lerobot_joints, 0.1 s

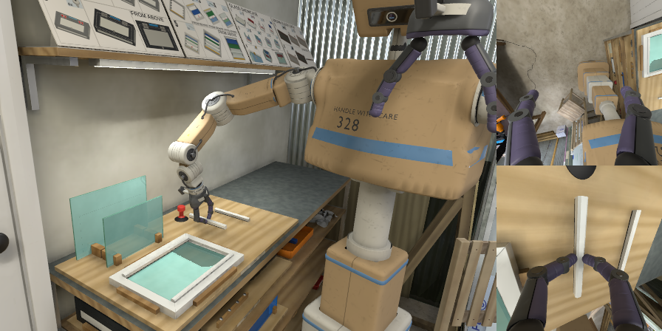R joints 58 61 -102 71 -71 -4 -93, 186 -551 65, -39 -11 -91, -89 -23 40, 7, tips 0 -11 145, 0 12 146. L joints 156 5 -145 82 -60 70 -117, 395 210 564, 0 0 -100, 0 -100 0, 126, tips 0 75 146, 0 -74 147. Torso joints 681. Base. Camera 879 355 607, -68 -68 -28, -72 70 4
{"right_j1.pos": 57.9, "right_j2.pos": 61.3, "right_j3.pos": -101.8, "right_j4.pos": 70.5, "right_j5.pos": -70.8, "right_j6.pos": -3.7, "right_j7.pos": -93.0, "right_grip.pos": 5, "right_thumb_x.pos": 0.0, "right_thumb_y.pos": -11.1, "right_thumb_z.pos": 144.7, "right_index_x.pos": 0.0, "right_index_y.pos": 12.0, "right_index_z.pos": 145.6, "left_j1.pos": 155.8, "left_j2.pos": 4.6, "left_j3.pos": -145.1, "left_j4.pos": 82.2, "left_j5.pos": -60.0, "left_j6.pos": 70.1, "left_j7.pos": -117.3, "left_grip.pos": 100, "left_thumb_x.pos": 0.0, "left_thumb_y.pos": 74.6, "left_thumb_z.pos": 146.0, "left_index_x.pos": 0.0, "left_index_y.pos": -74.0, "left_index_z.pos": 146.6, "t1.pos": 681.1, "forward.pos": 0.0, "left.pos": 0.0, "turn_left.pos": 0.0}

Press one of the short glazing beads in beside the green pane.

{"right_j1.pos": 62.8, "right_j2.pos": 54.1, "right_j3.pos": -104.3, "right_j4.pos": 69.7, "right_j5.pos": -74.2, "right_j6.pos": -2.0, "right_j7.pos": -86.7, "right_grip.pos": 0, "right_thumb_x.pos": 0.0, "right_thumb_y.pos": 2.5, "right_thumb_z.pos": 138.6, "right_index_x.pos": 0.0, "right_index_y.pos": -8.9, "right_index_z.pos": 135.6, "left_j1.pos": 155.9, "left_j2.pos": 4.6, "left_j3.pos": -145.1, "left_j4.pos": 82.2, "left_j5.pos": -60.0, "left_j6.pos": 70.2, "left_j7.pos": -117.4, "left_grip.pos": 100, "left_thumb_x.pos": 0.0, "left_thumb_y.pos": 74.6, "left_thumb_z.pos": 146.0, "left_index_x.pos": 0.0, "left_index_y.pos": -74.0, "left_index_z.pos": 146.6, "t1.pos": 680.8, "forward.pos": 0.1, "left.pos": 0.0, "turn_left.pos": 0.0}
